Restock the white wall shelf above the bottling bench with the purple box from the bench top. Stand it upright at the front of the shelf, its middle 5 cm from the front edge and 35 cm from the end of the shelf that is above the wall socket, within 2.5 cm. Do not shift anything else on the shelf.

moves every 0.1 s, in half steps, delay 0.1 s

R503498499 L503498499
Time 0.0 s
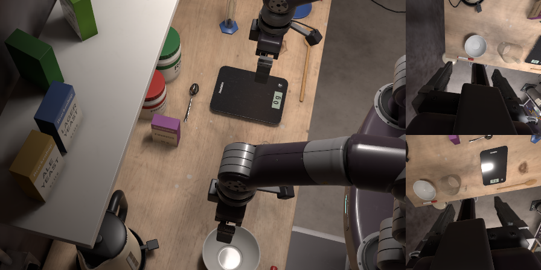C563 R547749426501600500525500597094e605658411 L522749336500600500525500597094e581659320

R496504500
R485516499
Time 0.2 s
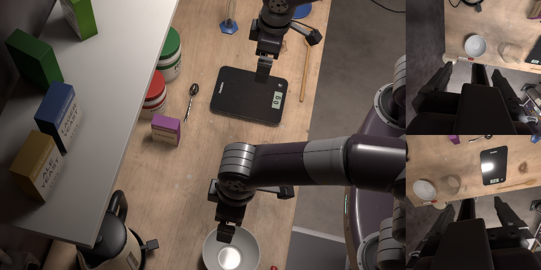C563 R547749426501600500525500597094e605659411 L522749336500600500525500597094e581659320

R466534501502498505500
R447554503503496513496
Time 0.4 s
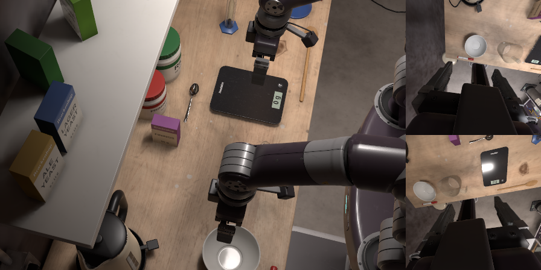C563 R545751426500600500525500597094e603659411 L522748336500600500525500597094e581659320

R431566503505494521500
R422572503507494530496
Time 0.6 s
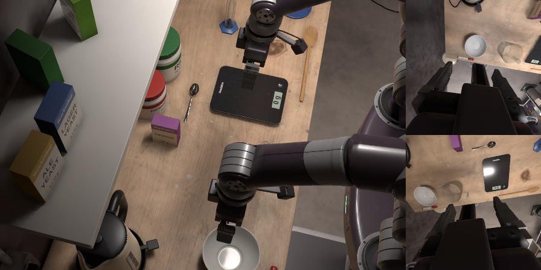C563 R538758426495600501523500597090e598661412 L522749336500600500525500597094e581659320

R425572503509496536500
R432568502507498539496
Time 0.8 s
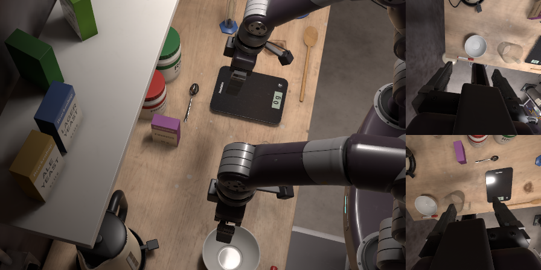C563 R527768427481598504521500598086e589666414 L522749336500600500525500597094e581659320

R439562501507496539500
R443558503509496540496
